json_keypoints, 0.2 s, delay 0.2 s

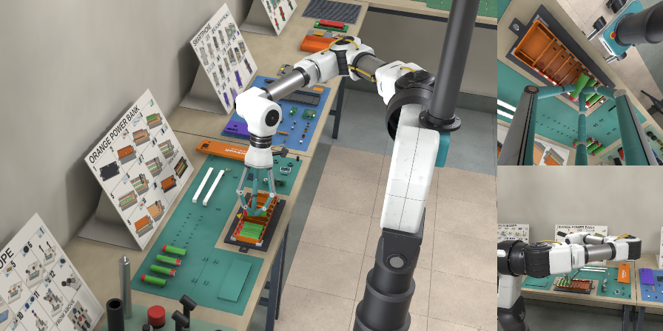R 405 -162 56, -2 18 -98, -26 95 18, 8, tips 0 -16 197, 4 7 197, -3 7 196. Base. Camera 65 1356 1227, 20 -81 -55, -96 -27 6
{"arm": {"points": [407.1, -183.5, 173.7, 408.4, -175.2, 53.2, 401.1, -148.4, 58.3], "thumb": [0.0, -15.8, 196.9], "index": [4.4, 6.7, 197.0], "middle": [-2.8, 7.1, 195.9]}, "base": [0.0, 0.0, 0.000]}

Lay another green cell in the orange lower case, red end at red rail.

{"arm": {"points": [405.0, -183.1, 169.6, 405.2, -195.2, 45.1, 404.5, -125.3, 58.6], "thumb": [0.0, 24.4, 179.3], "index": [-23.6, -29.7, 172.0], "middle": [16.2, -28.2, 177.9]}, "base": [0.1, -0.1, 0.000]}
